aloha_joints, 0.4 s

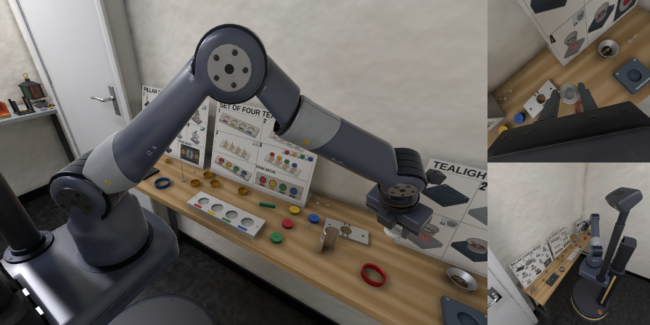R joints 61 56 59 25 42 128, 439 -554 128, 45 -22 -86, -42 -91 2, 38. Torso joints 506. Base. Camera -91 -452 535, 73 46 -51, 54 -84 1
[1.067, 0.970, 1.038, 0.441, 0.736, 2.230, 0.34, 0.506, 0.000, 0.000, 0.000]

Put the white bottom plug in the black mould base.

[1.005, 0.762, 1.313, 0.410, 0.718, 1.718, 0.00, 0.506, 0.000, 0.000, 0.000]
